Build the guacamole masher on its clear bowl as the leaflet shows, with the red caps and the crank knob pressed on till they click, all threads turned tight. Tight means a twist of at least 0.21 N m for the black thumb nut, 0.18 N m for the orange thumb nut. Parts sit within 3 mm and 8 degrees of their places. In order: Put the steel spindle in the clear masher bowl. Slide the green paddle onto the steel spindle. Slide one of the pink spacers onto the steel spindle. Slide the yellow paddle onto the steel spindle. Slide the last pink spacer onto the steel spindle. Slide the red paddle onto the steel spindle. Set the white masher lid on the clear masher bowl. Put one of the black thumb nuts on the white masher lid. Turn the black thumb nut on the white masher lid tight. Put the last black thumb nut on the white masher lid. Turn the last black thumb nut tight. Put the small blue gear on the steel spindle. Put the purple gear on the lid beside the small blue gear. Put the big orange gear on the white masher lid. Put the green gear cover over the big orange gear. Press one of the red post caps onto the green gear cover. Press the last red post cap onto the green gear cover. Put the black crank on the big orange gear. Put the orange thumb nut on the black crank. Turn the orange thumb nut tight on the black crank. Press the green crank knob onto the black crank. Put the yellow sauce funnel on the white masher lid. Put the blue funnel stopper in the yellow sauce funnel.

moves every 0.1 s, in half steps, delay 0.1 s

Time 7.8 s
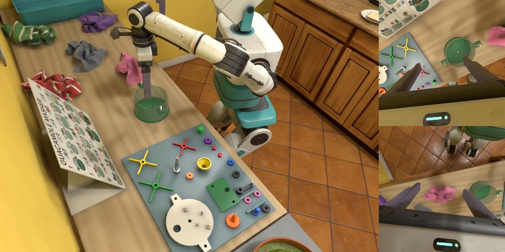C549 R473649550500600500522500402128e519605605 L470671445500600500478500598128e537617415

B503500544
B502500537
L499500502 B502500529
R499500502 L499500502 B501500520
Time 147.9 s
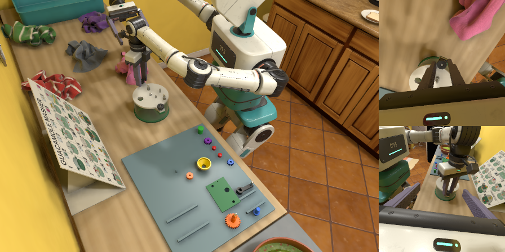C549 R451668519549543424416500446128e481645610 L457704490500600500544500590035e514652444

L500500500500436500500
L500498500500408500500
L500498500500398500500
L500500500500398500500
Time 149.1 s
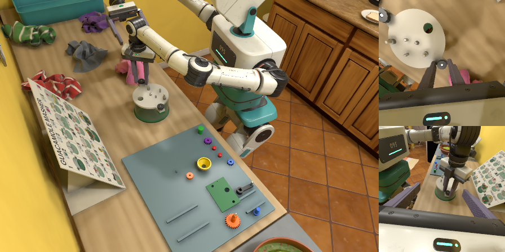C549 R451668519549543424416500446128e481645610 L457704490500600500400500504035e515650444

L500500500500398500500
L500500500500398500500
L500500500500398500500
L500500500500398500500
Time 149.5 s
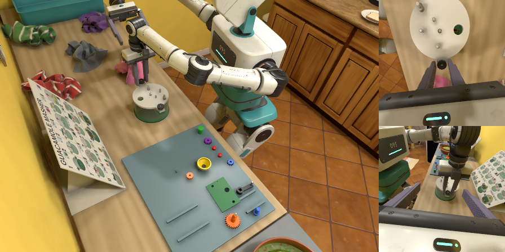C549 R451668519549543424416500446128e481645610 L457704490500600500426500432035e515649444

L500500500500398500500
L500500500500398500500
L500500500500398500500
L500500500500398500500
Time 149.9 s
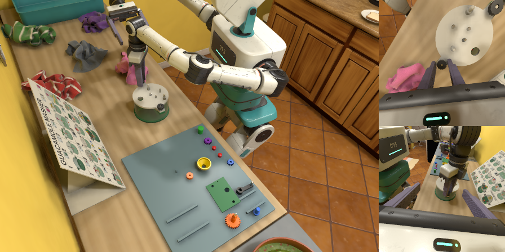C549 R451668519549543424416500446128e481645610 L457704490500600500495500400035e515648444

L500500500500398500500
L500500500500396500500e504486500
L500500500500396500500
L500498500500422500500
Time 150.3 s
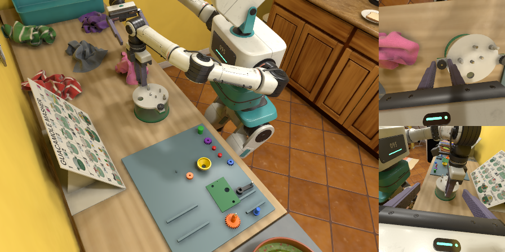C549 R451668519549543424416500446128e481645610 L457704490500600500567500426035e516646445

L500500500500464500500
L500500500
hold
L500500500500500500465
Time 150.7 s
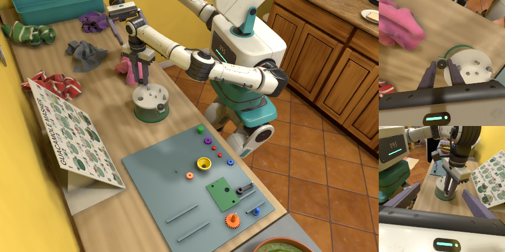C549 R451668519549543424416500446128e481645610 L456704490500600500589500454035e516645445

hold
hold
hold
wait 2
L500500500500522500500
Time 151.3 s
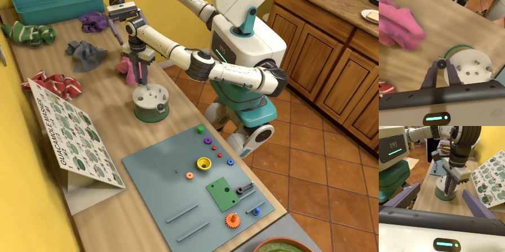C549 R451668519549543424416500446128e481645610 L456704490500600500589500454025e516645445

L500500500500564500500
L500500500500592500500
L500500500500598500500
L500500500500598500500
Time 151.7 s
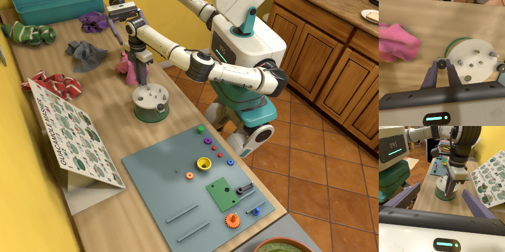C549 R451668519549543424416500446128e481645610 L456704490500600500563500422025e516646445

L500500500500600500500
L501500498500600500500
L501500498500600500500
L501500498500600500500
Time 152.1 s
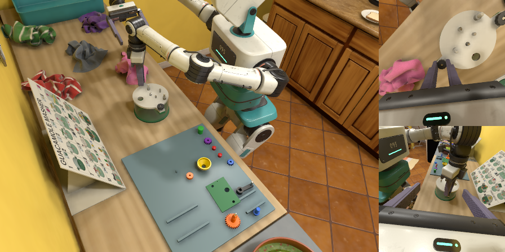C549 R451668519549543424416500446128e481645610 L456704490500600500493500400025e515647444

L501500498500600500500
L501500498500600500500
L501500498500600500500
L501500498500600500500
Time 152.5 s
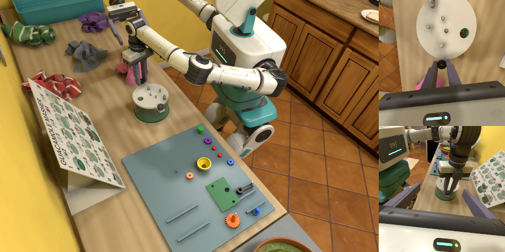C549 R451668519549543424416500446128e481645610 L456704490500600500426500433025e515649444

L501500498500598500500
L501500498500598500500
L501500498500600500500
L501500498502590501500
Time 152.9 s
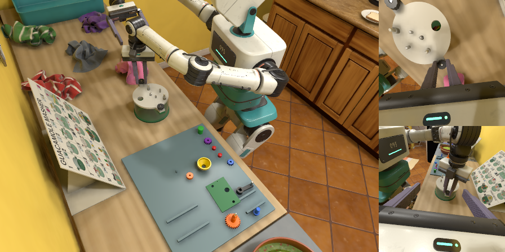C549 R451668519549543424416500446128e481645610 L457704490500600500400500502025e515650444

L501500498502570501500
L501500498500558500500
L501500498500554500500
L501500498500554500500
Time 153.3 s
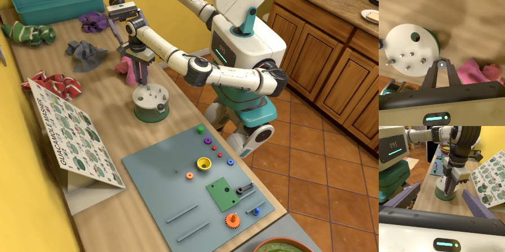C549 R451668519549543424416500446128e481645610 L457704490500600500417500556025e514650444

L499500497500554500500
L498500499500544500500
hold
hold
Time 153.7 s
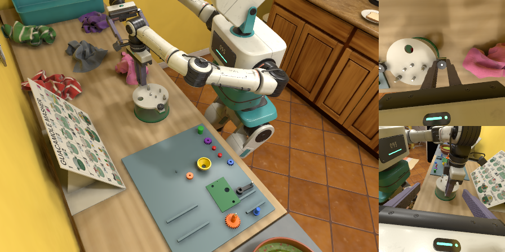C549 R451668519549543424416500446128e481645610 L457704490500600500442500582025e514651444

hold
L498500499502504501511
hold
hold
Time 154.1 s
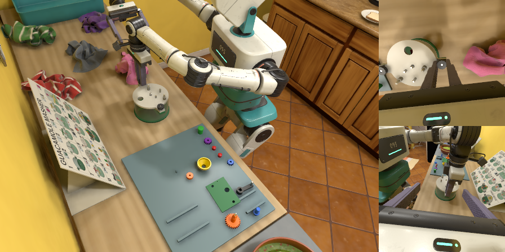C549 R451668519549543424416500446128e481645610 L457704490500600500444500583025e514651444

hold
L500500500500502500500
hold
hold
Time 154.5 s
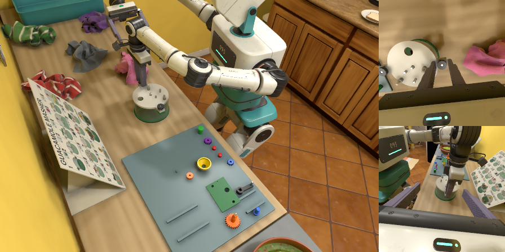C549 R451668519549543424416500446128e481645610 L456704490500600500445500584036e514651444

hold
L500462500
L506426494
L531424471499496502500e519452469
L558444447500494500506e539450419
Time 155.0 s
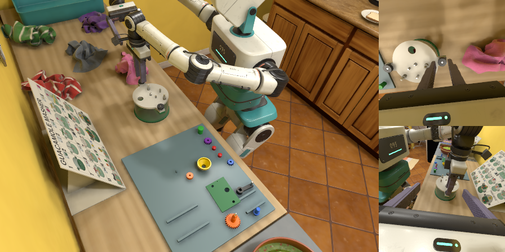C549 R451668519549543424416500446128e481645610 L457696489500600500445500584036e515647445

L578476426501494498500e551458391
L586504419501492498500e558480381
L590518416501490498500
L591522417501492498500
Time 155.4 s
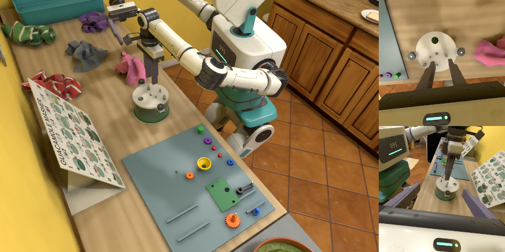C549 R451668519549543424416500446128e481645610 L472689475499600500441499581042e525638424

L592522415499492497500
L591522417499492497500
L591522417499492497500
L590522416500490496500e593522427
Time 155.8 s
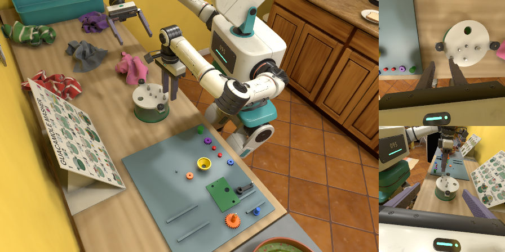C549 R451668519549542424416500446128e481645610 L492693456499600500436499577042e541642401

L590522416500490496500e603522434
L591520417499492497500e610528441
L592520415499492497500e614534452
L592522415499492497500e620538462
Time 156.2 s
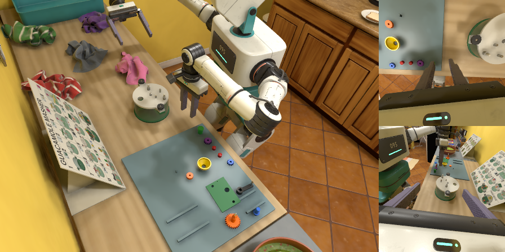C549 R451668519549542424416500446128e481645610 L511698438499600500431499573042e564647386

L591522417499492497500
L590522416499492497500
L590522416499492497500
L589526418499492497500
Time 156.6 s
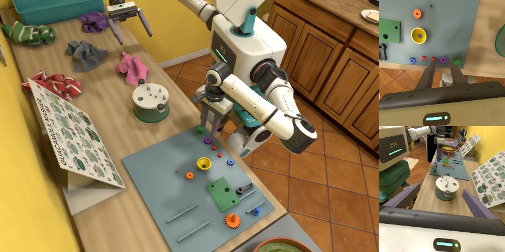C549 R451668519549543424416500446128e481645610 L531702419499600500427499568042e591657380

L587540421498492499500
L578554430498492499500
L548564455
L519564481499498497500
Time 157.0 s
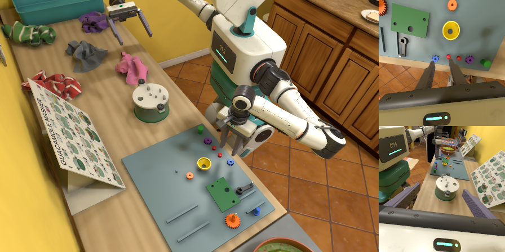C549 R451668519549543424416500446128e481645610 L549711403499600500423499564042e618667385

L505540496
L503514499
hold
hold
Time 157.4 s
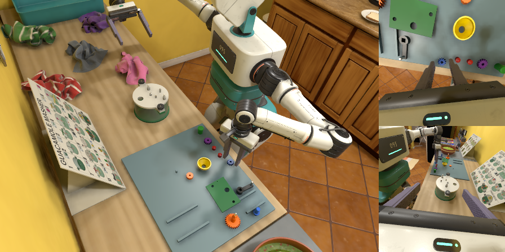C549 R451668519549543424416500446128e481645610 L552720400500600500422500563042e624669387

L497500501500494500500
L497504501500486500500
L500506500500480500500
L500510500499478502500
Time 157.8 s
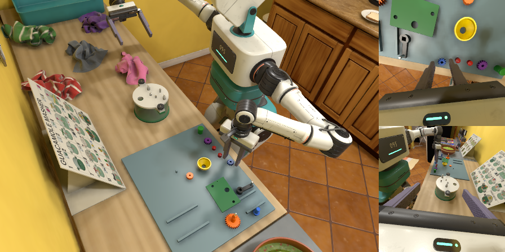C549 R451668519549543424416500446128e481645610 L551720400500600500419500559042e623669387

L499516502499484502500
L499520502500492500500
L500514500
hold
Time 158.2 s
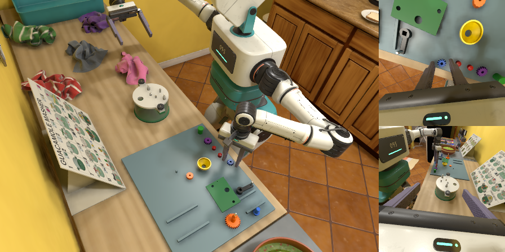C549 R451668519549543424416500446128e481645610 L551723400500600500413500549042e624669387

hold
L500500500500500500460
L500500500500500500460
L500500500500500500460
hold
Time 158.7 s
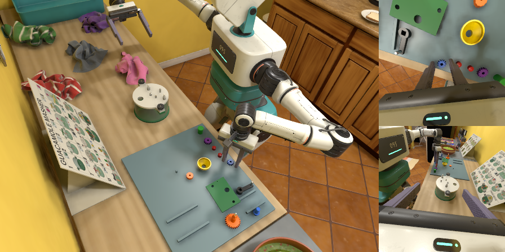C549 R451668519549543424416500446128e481645610 L551724400500600500413500549042e624669388

L500500500500500500460
hold
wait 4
L497464501
L492428507500498500500
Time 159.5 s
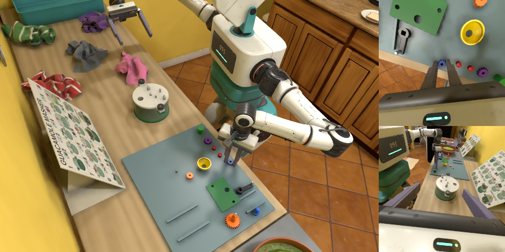C549 R451668519549543424416500446128e481645610 L551724400500600500413500549025e624669388

L464422529500490500500
L436434552501484498500
L419452568501480498500
L411468575502478501500e377454480
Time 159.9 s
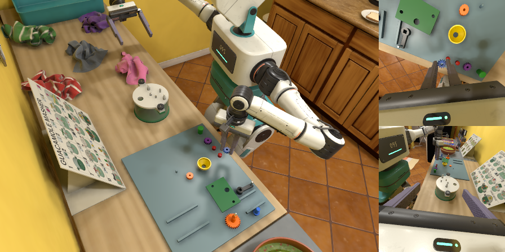C549 R451668519549543424416500446128e481645610 L544709406500600500410500543025e611665382

L410478577501478503500
L408478576501478503500
L408480576502478501500
L408480576502478501500
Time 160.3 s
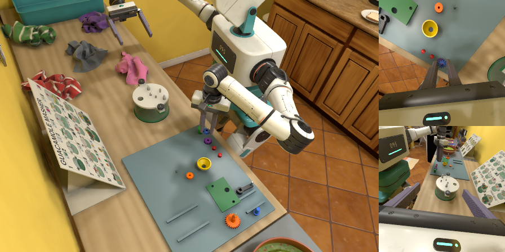C549 R451668519549543424416500446128e481645610 L524702423500600500404501527025e582655380

L410480577501476503500e391462540
L408480576501476503500e400460549
L409478574501478503500
L408480576501478503500
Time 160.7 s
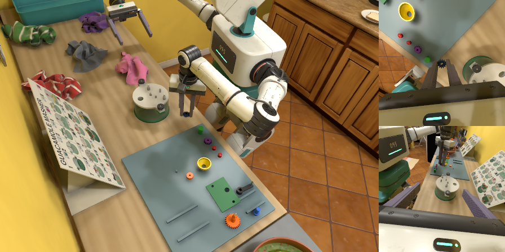C549 R451668519549543424416500446128e481645610 L504698440501600500400501510025e557646389

L406480575501478503500
L407480573501478503500
L407482573499476502500
L411490570499478502500
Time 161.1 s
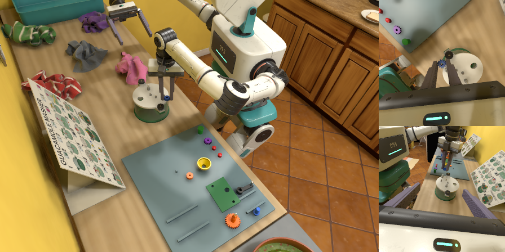C549 R451668519549543424416500446128e481645610 L485693457501600500400501493025e537641406

L428510555500484504500
L452526536500488504500
L475520514
hold
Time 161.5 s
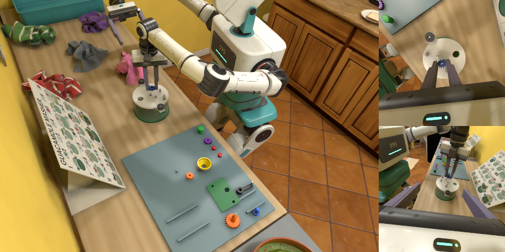C549 R451668519549543424416500446128e481645610 L470695470501600500402501479025e525641422

hold
hold
L500514500
L500528500501498498500
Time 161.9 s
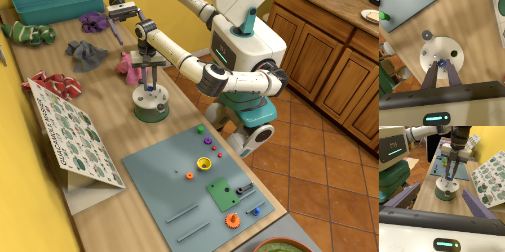C549 R451668519549543424416500446128e481645610 L468696470500600500402500479025e525641422

L501528498
L500520500
L500520500
L500520500
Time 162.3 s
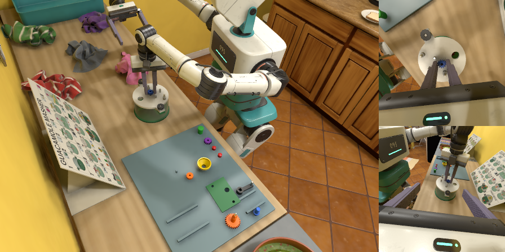C549 R451668519549543424416500446128e481645610 L468701470501600500402501478025e524644421

L500512500
hold
L500502500
hold
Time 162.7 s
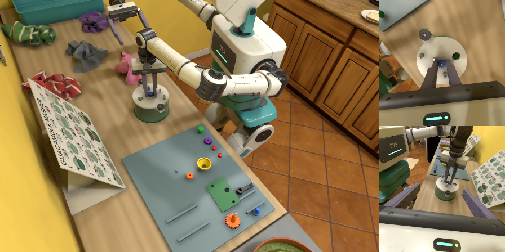C549 R451668519549543424416500446128e481645610 L469703471500600500402500478025e524645421

L500502500500500500511
hold
hold
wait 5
L500460500e509474505
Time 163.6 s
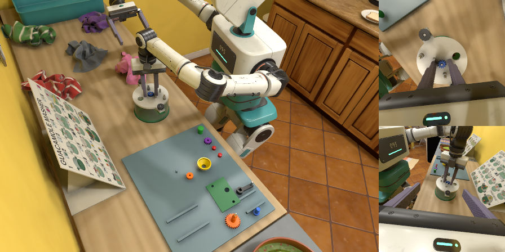C549 R451668519549543424416500446128e481645610 L469704470501600500402501478036e524645421

L504424497
L525420482
L552442462500500500510
L575484444
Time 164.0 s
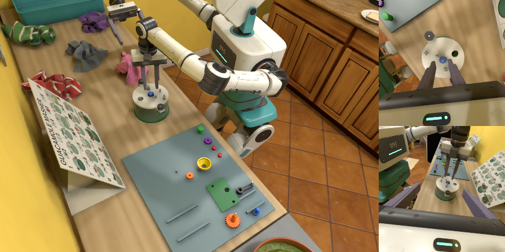C549 R451668519549542424416500446128e481645610 L471691469500600500402500478036e527639421

L588524436
L594544434
L594550434
L594552434
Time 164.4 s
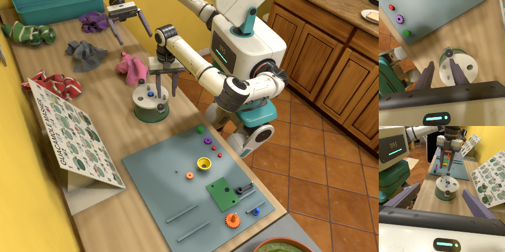C549 R451668519549543424416500446128e481645610 L489693455499600500402499478046e541641402

L594552434e592532433
L594552434
L594552434
L591552435499498497500
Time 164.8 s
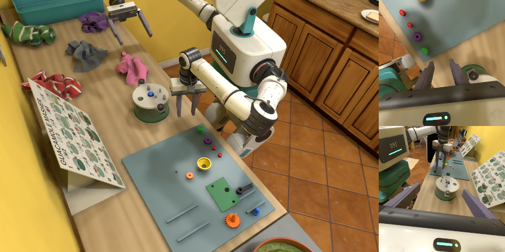C549 R451668519549542424416500446128e481645610 L509704441499600500402499478046e561648387

L587552438
L571552452
L549546467
L525528484
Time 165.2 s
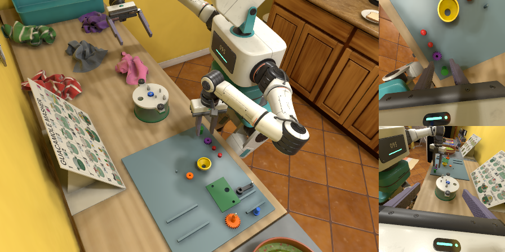C549 R451668519549543424416500446128e481645610 L528716428500600500403500477046e585658380

hold
hold
hold
L498510499500506500500
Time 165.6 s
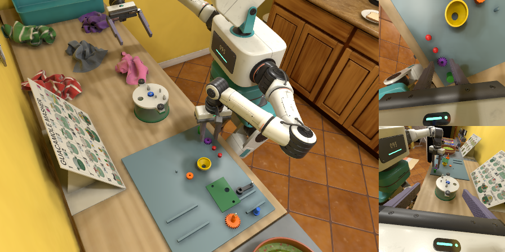C549 R451668519549543424416500446128e481645610 L531720426500600500403500477046e589660379

L498520499500510500500
L500522500500512500500
L499518502500510500500
hold
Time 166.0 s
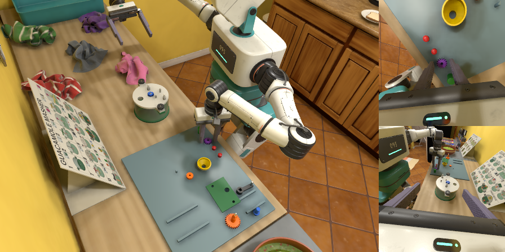C549 R451668519549543424416500446128e481645610 L531723426500600500401500483046e589662379

L500502500
L500500500500500500460
L500500500500500500460
L500500500500500500460
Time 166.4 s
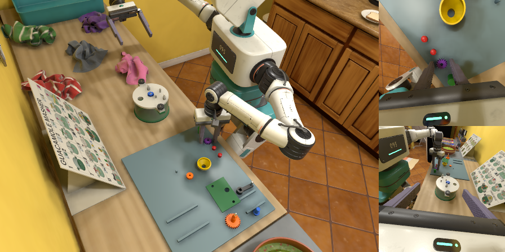C549 R451668519549543424416500446128e481645610 L530724426500600500401500485046e589662379

L500500500500500500460
L500500500500500500490
L500500500500500500490
L500500500500500500490
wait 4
L500466500
L493432505500498500500e487470502
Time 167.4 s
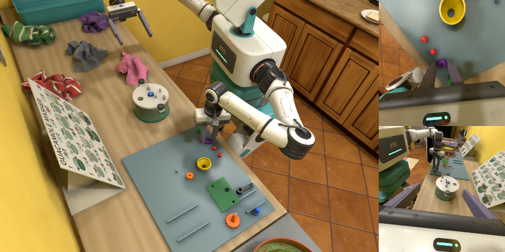C549 R451668519549543424416500446128e481645610 L530724426500600500401500486032e589662379

L471420521500492500500e453456507
L446424537500486500500e421454513
L428438550500482500500e402452523
L419450559500478500500e396452533
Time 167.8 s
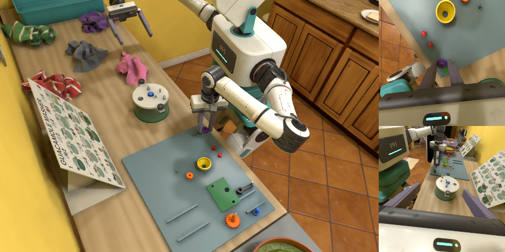C549 R451668519549543424416500446128e481645610 L524708430500600500402500480032e579654381

L415458562500476500500e399456542
L414462563501476503500e407462548
L413464562501476503500e415464554
L414464561501476503500
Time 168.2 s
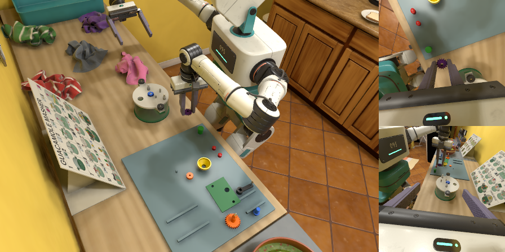C549 R451668519549543424416500446128e481645610 L506698444501600500407501463032e557644390

L414464561501476503500
L413466562501478503500
L412478564499478502500
L416498560499478502500
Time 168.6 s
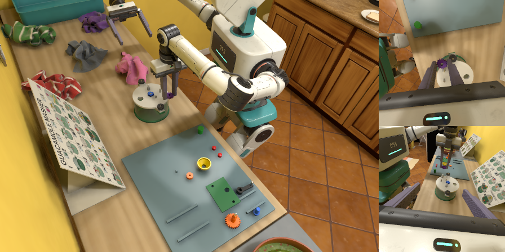C549 R451668519549543424416500446128e481645610 L487690458501600500416501447032e539637406

L444526538501484503500
L475546514
L491534500501498503500
L498512499
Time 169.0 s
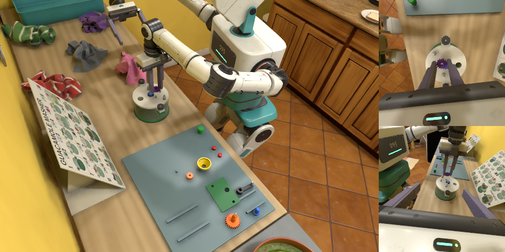C549 R451668519549543424416500446128e481645610 L475694467501600500422500437032e529638417

L500502500
hold
L499502497
L500514500
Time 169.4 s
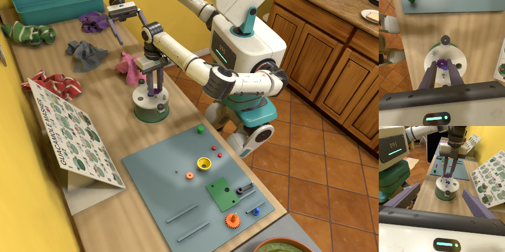C549 R451668519549543424416500446128e481645610 L474696467500600500423500437032e529639416

L500526500
L500526500
L500522500
L500520500
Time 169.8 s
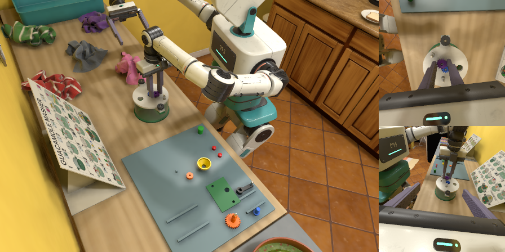C549 R451668519549543424416500446128e481645610 L474700467500600500423500437032e529641416

L500520500
L500514500
hold
hold
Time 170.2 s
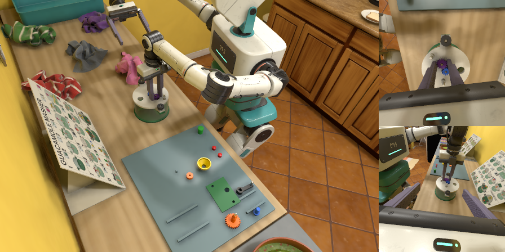C549 R451668519549543424416500446128e481645610 L474704467500600500423500437032e528643415

L501502498500500500510
L501502498500500500509
hold
hold
hold
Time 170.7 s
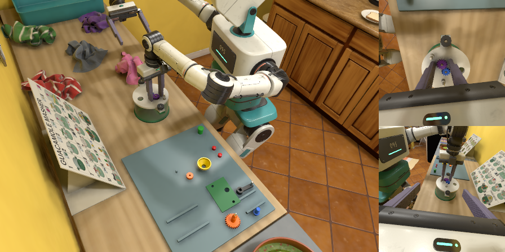C549 R451668519549543424416500446128e481645610 L474704467500600500423500437041e529643415

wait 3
L499462502e504476509
L501424498
L510406485
L521412464500502500489
